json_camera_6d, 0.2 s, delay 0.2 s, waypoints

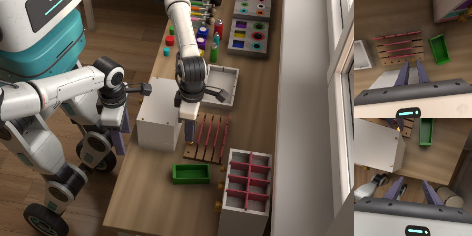R -149 61 1222, 5 65 76, -10 76 -64, 66. L 39 45 1304, 0 65 76, -22 74 -63, 25. Base. Camera 1090, 0 -65 -76
{"right": {"position": [-0.149, 0.061, 1.222], "rotation": [0.994, 0.046, -0.102, -0.101, 0.761, -0.641], "gripper": 0.066}, "left": {"position": [0.039, 0.045, 1.304], "rotation": [0.976, 0.168, -0.140, -0.219, 0.744, -0.632], "gripper": 0.025}, "base": [0.000, 0.000, 0.000]}

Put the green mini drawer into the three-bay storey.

{"right": {"position": [-0.094, 0.124, 1.176], "rotation": [0.998, 0.005, -0.066, -0.047, 0.759, -0.649], "gripper": 0.066}, "left": {"position": [0.040, 0.045, 1.304], "rotation": [0.976, 0.166, -0.143, -0.220, 0.742, -0.634], "gripper": 0.025}, "base": [0.000, 0.000, 0.000]}
